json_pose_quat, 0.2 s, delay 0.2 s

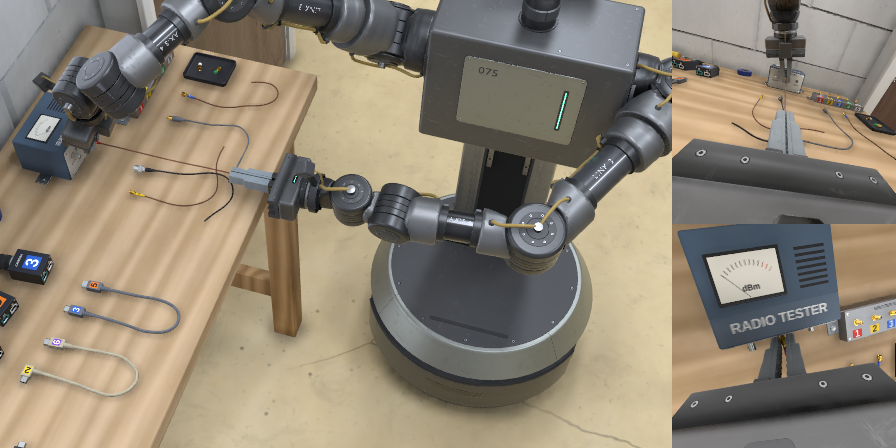R 417 -717 49, -24 -24 -94, -97 0 24, 8. L 415 -438 46, 3 -100 -1, -100 -3 0, 0. Camera 1408 40 1358, -58 -17 -80, -29 96 0
{"right": {"position": [0.417, -0.717, 0.049], "rotation": [0.171, 0.708, -0.685, -0.002], "gripper": 0.008}, "left": {"position": [0.415, -0.438, 0.046], "rotation": [0.491, 0.508, -0.496, 0.505], "gripper": 0.000}}

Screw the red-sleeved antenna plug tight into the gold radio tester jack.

{"right": {"position": [0.414, -0.718, 0.049], "rotation": [0.042, 0.697, -0.704, 0.129], "gripper": 0.005}, "left": {"position": [0.413, -0.438, 0.047], "rotation": [0.490, 0.507, -0.497, 0.506], "gripper": 0.003}}
